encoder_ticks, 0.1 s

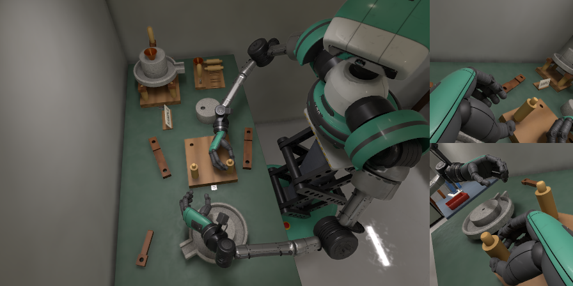R joints 45 49 -72 99 138 -28 -20, 408 9 89, -42 81 -41, 88 48 5, 23, tips 16 30 123, 22 68 125, 4 68 125, -12 63 121, -28 65 109. L joints 29 30 -10 81 96 -68 1, 546 147 156, -25 -86 -44, -95 29 -4, 36, tips 15 -21 125, 21 -72 125, 4 -72 125, -12 -73 122, -28 -75 110. Torso joints 258. Base. Camera 548 490 976, -10 -55 -83, -98 17 0
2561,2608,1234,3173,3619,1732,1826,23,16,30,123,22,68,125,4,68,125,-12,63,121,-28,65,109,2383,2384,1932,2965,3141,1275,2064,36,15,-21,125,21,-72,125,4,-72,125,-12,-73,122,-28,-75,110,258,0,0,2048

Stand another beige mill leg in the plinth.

2556,2604,1236,3167,3619,1730,1820,8,18,67,106,21,44,116,5,55,120,-12,58,120,-28,66,109,2384,2384,1932,2964,3141,1275,2064,36,15,-21,125,21,-72,125,4,-72,125,-12,-73,122,-28,-76,109,258,0,0,2048
